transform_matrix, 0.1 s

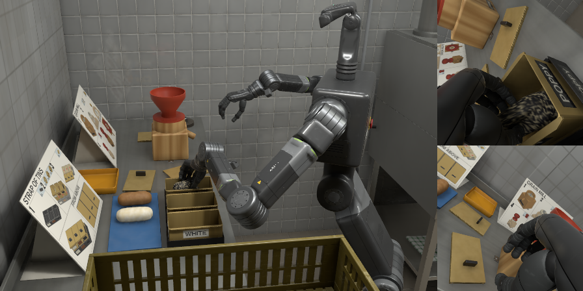R 452 -177 240, 32 17 -93, 82 45 36, 30, tips 15 25 124, 21 70 125, 4 69 125, -12 70 121, -27 72 109. L 478 145 76, 33 19 -93, -51 86 -1, 27, tips 16 -28 123, 21 -73 125, 4 -67 125, -12 -72 122, -28 -74 109. Base. Camera -157 1485 900, 33 -85 -41, -93 -37 1
right matrix: -0.482 0.817 0.315 0.452 0.876 0.451 0.171 -0.177 -0.003 0.359 -0.933 0.240; gripper: 0.030; thumb: 0.015 0.025 0.124; index: 0.021 0.070 0.125; middle: 0.004 0.069 0.125; ring: -0.012 0.070 0.121; little: -0.027 0.072 0.109
left matrix: -0.796 -0.507 0.329 0.478 -0.472 0.862 0.185 0.145 -0.378 -0.008 -0.926 0.076; gripper: 0.027; thumb: 0.016 -0.028 0.123; index: 0.021 -0.073 0.125; middle: 0.004 -0.067 0.125; ring: -0.012 -0.072 0.122; little: -0.028 -0.074 0.109
base: 0.000 0.000 0.000

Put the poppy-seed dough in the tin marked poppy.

right matrix: -0.482 0.817 0.315 0.452 0.876 0.451 0.170 -0.177 -0.003 0.358 -0.934 0.240; ring: -0.012 0.069 0.121; little: -0.028 0.071 0.109
left matrix: -0.802 -0.500 0.328 0.478 -0.464 0.866 0.186 0.144 -0.377 -0.002 -0.926 0.075; gripper: 0.062; thumb: 0.013 -0.005 0.123; index: 0.021 -0.073 0.126; middle: 0.004 -0.093 0.127; little: -0.028 -0.075 0.109
